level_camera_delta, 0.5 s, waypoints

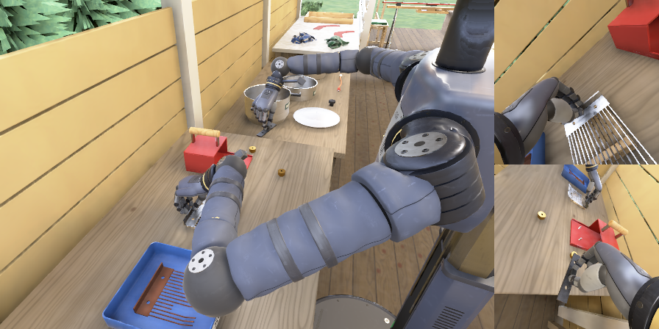R 74 547 1044, 0 100 0, -59 0 -80, 4, tips 15 33 124, 16 59 126, 7 45 63, -10 43 56, -22 42 51. L -155 591 643, -16 98 7, 89 17 -41, 0, tips 15 -39 125, 21 -56 126, 4 -54 126, -13 -52 122, -28 -53 109. Base. Camera 628, 0 57 82, 100 0 0

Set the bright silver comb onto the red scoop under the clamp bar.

R500500500500500500496t502513496i502489496m500499501r500500500l501500500 L500464500500500500499t505465482i499517492m501509494r501505498l500501501 B500500500
